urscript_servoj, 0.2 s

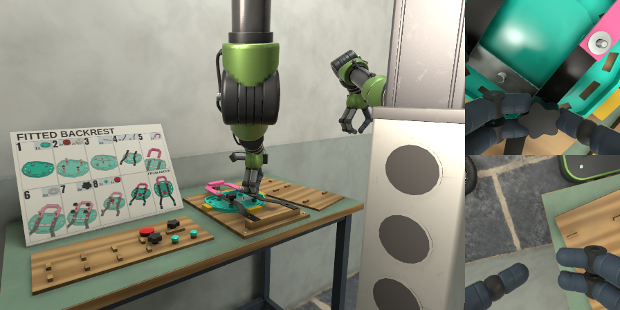R joints 29 -15 128 -37 -95 -120, 307 -426 231, 0 0 -100, 15 99 0, 23, tips 0 -20 129, 12 20 131, -12 20 131. L joints -37 5 77 17 -45 152, 438 -82 47, 0 0 -100, 55 -84 0, 17, tips 0 17 129, 12 -16 130, -12 -16 130. Torso joints 805. Base. Camera -286 511 355, 80 -56 -19, -57 -82 0
servoj([0.5144, -0.2570, 2.2339, -0.6495, -1.6576, -2.1006]) # right
rq_move(208) # right
set_thumb([0.000, -0.020, 0.129]) # right
set_index([0.012, 0.020, 0.131]) # right
set_middle([-0.012, 0.020, 0.131]) # right
servoj([-0.6539, 0.0796, 1.3509, 0.3040, -0.7878, 2.6586]) # left
rq_move(221) # left
set_thumb([0.000, 0.017, 0.129]) # left
set_index([0.012, -0.016, 0.130]) # left
set_middle([-0.012, -0.016, 0.130]) # left
set_torso([0.805])
set_base([0.000, 0.000, 0.0000])

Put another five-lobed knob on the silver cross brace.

set_index([0.012, 0.019, 0.131]) # right
set_middle([-0.012, 0.019, 0.131]) # right
servoj([-0.5871, 0.1365, 1.2791, 0.6284, -1.0455, 2.0010]) # left
rq_move(251) # left
set_thumb([0.000, 0.009, 0.124]) # left
set_index([0.012, -0.009, 0.126]) # left
set_middle([-0.012, -0.009, 0.126]) # left
set_base([0.000, 0.000, -0.0001])
